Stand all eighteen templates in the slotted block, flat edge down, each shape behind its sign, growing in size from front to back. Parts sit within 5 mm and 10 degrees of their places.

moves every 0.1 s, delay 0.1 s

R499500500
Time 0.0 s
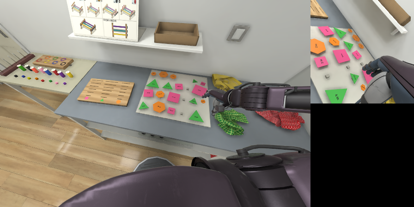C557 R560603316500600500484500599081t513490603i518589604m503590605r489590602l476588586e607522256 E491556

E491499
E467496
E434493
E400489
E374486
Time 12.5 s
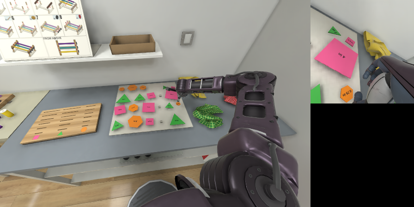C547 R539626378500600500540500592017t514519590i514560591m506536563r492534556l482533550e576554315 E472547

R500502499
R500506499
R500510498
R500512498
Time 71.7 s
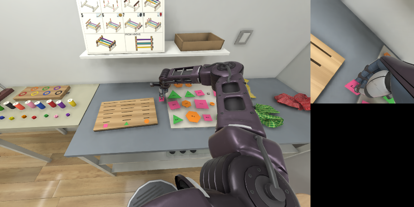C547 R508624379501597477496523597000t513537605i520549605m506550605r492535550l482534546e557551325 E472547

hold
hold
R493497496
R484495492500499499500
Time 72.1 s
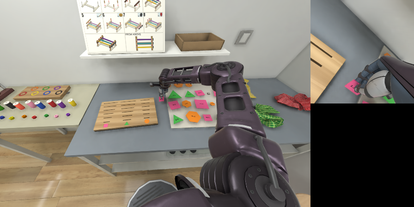C547 R508623379501597477497523597000t513537605i520549605m506550605r492535550l482534546e557551325 E472547

R471492487499499499500
R462490483498498498500
R455491479498498498500
R450492477498498498500
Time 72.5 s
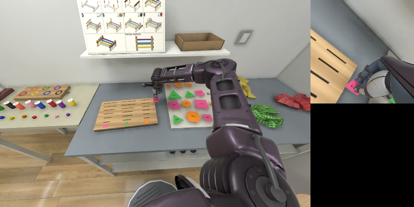C547 R496620373504597475495525597000t513537605i520549605m506550605r492535550l482534546e552549327 E472547

R447495476498498498500
R446497475498498497500
R446499475498498497500e454497502
R446499476498498498500e451499500
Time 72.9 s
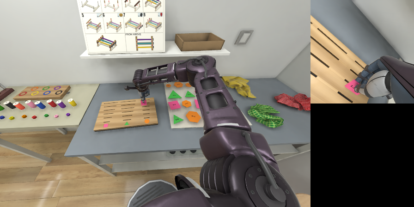C547 R476619364508596473493528596000t513537605i520549605m506550605r492535550l482534546e536548329 E472547

R446499476498498498500e450501497
R447500476498498498500
R446500475499497498500t502505498i500499500m499498499
R447502475499498498500e445500485
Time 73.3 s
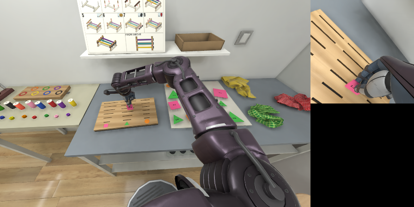C547 R455619355511595470492531595000t513537605i520549605m506550605r492535550l482534546e517548328 E472547

R447504476499498498500
R448506477499498498500t501504498i499497499
R453510478499498498500
R460512482499498498500
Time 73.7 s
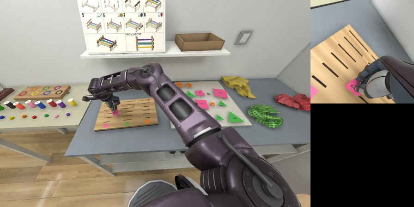C547 R434621346515594469490533594000t514537604i520550606m505550605r492535550l482534546e495551321 E472547

R471512486e470526479
R481510490e481523485
R492506495500500500500e492515493
Rt500504499e496505497
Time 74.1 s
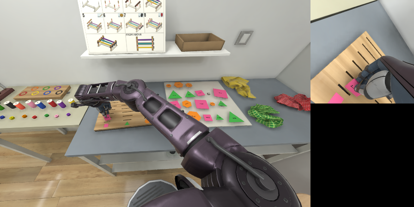C547 R424626341518593468489534593000t514537604i520549606m505549605r492535550l482534546e483560312 E472547

hold
hold
hold
R498502500496499502500
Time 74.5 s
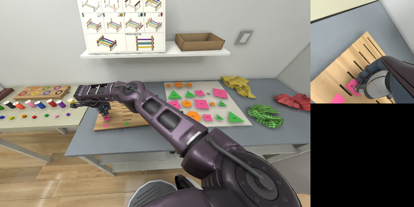C547 R423626341518593468489534593000t514537604i520549606m505549605r492535550l482534546e482561311 E472547

R497504500492497503500
R497505500493497502500
R498503499
R500502499
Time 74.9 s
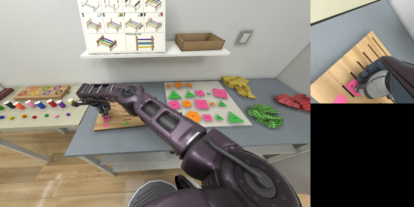C547 R422627341516591461485541590000t514537604i520549606m505549605r492535550l482534546e480563310 E472547

R500502498502500500500
R500501496508501501500
R499500493514500502500e514495512
R500499491518500502500e516499512
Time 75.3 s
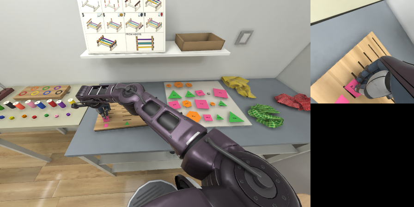C547 R422628340516593467485535592000t514537604i520549606m505549605r492535550l482534546e481563311 E472547

R500499490519500503500t499504498e512502509
R500500490519500504500e510503507
R501501490518500505500
R503502492514501506500
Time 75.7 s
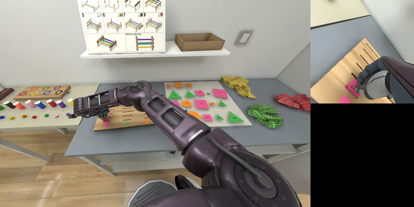C547 R422628337511599492484510598000t513537604i519549605m505549605r492535550l482534546e486562315 E472547

R503502494511501506500e502491502
R503502495509501506500e501486501
R503502495508500506500e500488501
R503504496504500506500e502494502
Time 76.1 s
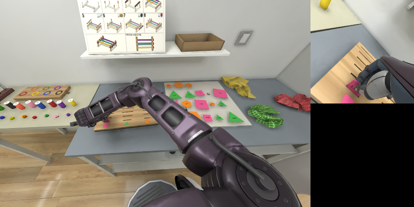C547 R423629336503600507485493599000t513537604i519549605m505549605r492535550l482534546e488560316 E472547

R503504499501500506500
hold
hold
hold
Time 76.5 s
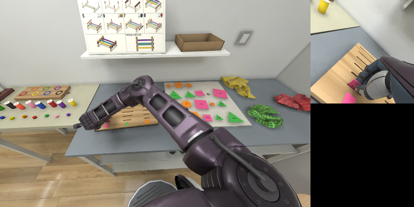C547 R423631336496599510485490598000t513537604i519549605m505549605r492535550l482534546e489560317 E472547

Rt500503500
Rt500501500i500499500m500499500
Rt500499500i500501500m500501500
Rt500497499i500504500m500504500
Rt500496500i500504500m500504500
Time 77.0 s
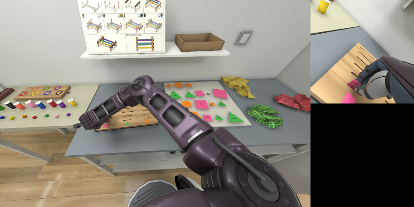C547 R423631336496599509485490598001t513536604i520550606m505550605r492535550l482534546e489559317 E472547

Rt500497500
Rt500494500i501500500m500499500r500500502l500500501
Rt500495500r500499504
Rt500495500r500499504l500500502
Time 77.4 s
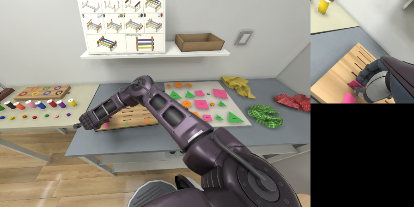C547 R423631336496599509485490598009t513531604i520553606m505553605r492535551l482534546e489560317 E472547

R500499499t500497501i500499500
R500498499r500500502
R500497499l500500501
R501495499l500500501
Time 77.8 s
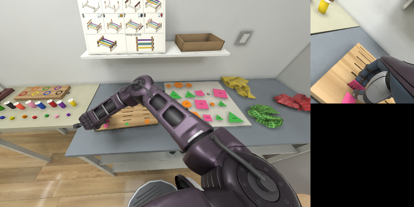C547 R423631336496599509485490598012t512527605i520552606m505552605r492534555l482534548e489559317 E472547

R504492499
R510490499t500494500i500506500m500506501
R520489501499501500500t500486500i500514500m500514501l501499501
R531489502m500513500
